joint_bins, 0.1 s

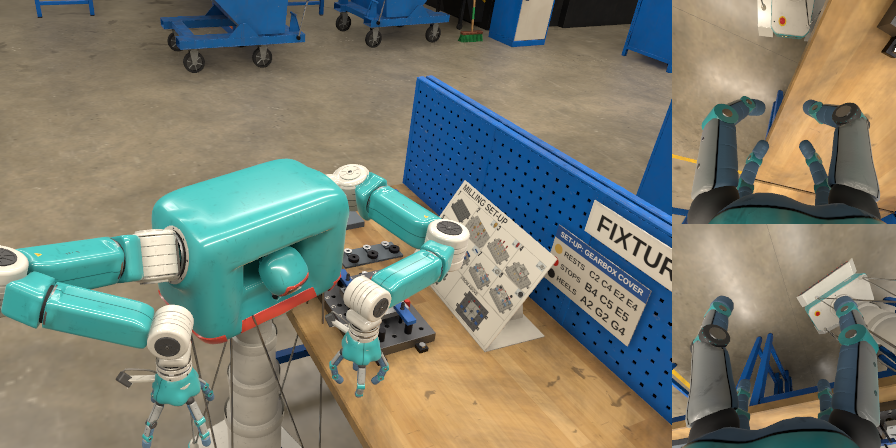R joints 123 102 -124 140 -79 73 133, 289 -361 165, -1 0 -100, -17 98 0, 126, tips 0 -73 123, 72 0 123, 0 72 123, -72 0 123. L joints 89 22 -70 92 -91 93 -132, 404 -15 141, 0 0 -100, -77 63 0, 58, tips 0 36 123, 35 0 123, 0 -35 123, -36 0 123. Torso joints 448. Base. Camera 1014 -688 1079, -62 58 -53, 66 75 6

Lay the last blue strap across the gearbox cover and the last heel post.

128 127 128 128 128 128 128 255 128 128 128 128 128 128 128 128 128 128 128 128 128 128 128 128 128 128 128 117 128 128 128 128 128 128 128 128 128 128 128 128 128 128 127 131
